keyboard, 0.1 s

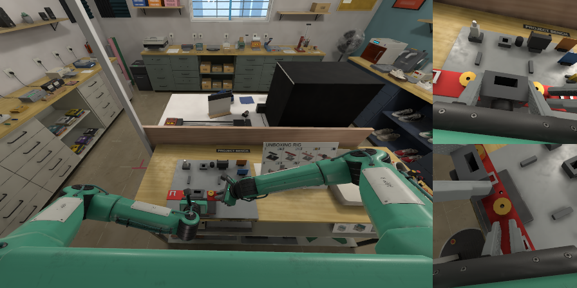R 8 711 306, -60 78 18, 29 1 96, 14. L -93 681 304, 3 58 81, 100 0 -3, 66. Base. Head 1 47. Camera 850, 0 73 68, 100 0 0

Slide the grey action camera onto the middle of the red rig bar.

R> x1 L> w4 x10
